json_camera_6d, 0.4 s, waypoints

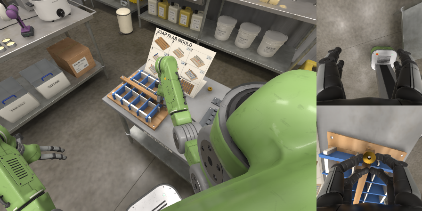R 34 -23 839, 0 57 82, -37 76 -53, 24, tips 18 -20 146, 18 20 146, -18 7 142, -18 -7 142. L -468 239 614, 0 57 82, 84 -45 31, 126, tips 18 74 147, 18 -74 147, -18 -74 147, -18 74 147. Base. Head -33 55. Camera 769, 0 -57 -82
{"right": {"position": [0.034, -0.023, 0.839], "rotation": [0.931, 0.300, -0.210, -0.366, 0.764, -0.531], "gripper": 0.024, "thumb": [0.018, -0.020, 0.146], "index": [0.018, 0.020, 0.146], "middle": [-0.018, 0.007, 0.142], "ring": [-0.018, -0.007, 0.142]}, "left": {"position": [-0.468, 0.239, 0.614], "rotation": [-0.547, -0.688, 0.477, 0.837, -0.449, 0.312], "gripper": 0.126, "thumb": [0.018, 0.074, 0.147], "index": [0.018, -0.074, 0.147], "middle": [-0.018, -0.074, 0.147], "ring": [-0.018, 0.074, 0.147]}, "base": [0.000, 0.000, 0.000], "head": [-0.579, 0.964]}

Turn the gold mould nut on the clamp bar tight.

{"right": {"position": [0.045, -0.031, 0.845], "rotation": [0.283, 0.787, -0.549, -0.959, 0.230, -0.164], "gripper": 0.009, "thumb": [0.019, -0.010, 0.142], "index": [0.018, 0.005, 0.141], "middle": [-0.018, 0.008, 0.142], "ring": [-0.018, -0.008, 0.142]}, "left": {"position": [-0.468, 0.239, 0.614], "rotation": [-0.547, -0.688, 0.477, 0.837, -0.449, 0.313], "gripper": 0.126, "thumb": [0.018, 0.074, 0.147], "index": [0.018, -0.074, 0.147], "middle": [-0.018, -0.074, 0.147], "ring": [-0.018, 0.074, 0.147]}, "base": [0.000, 0.000, 0.000], "head": [-0.579, 0.964]}
